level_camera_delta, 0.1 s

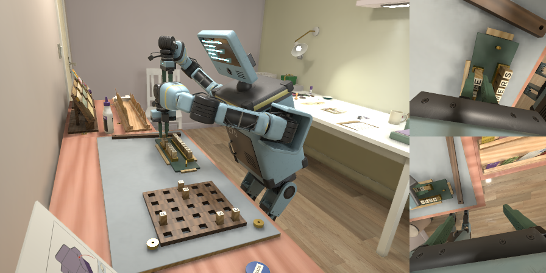R -191 252 1478, 0 100 0, -39 0 92, 110. L -177 451 1225, 0 100 0, 92 0 38, 16. Base. Camera 1509, 2 35 94, 100 -4 0

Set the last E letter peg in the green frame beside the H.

R500500500 L499512500500500500484 B500500500
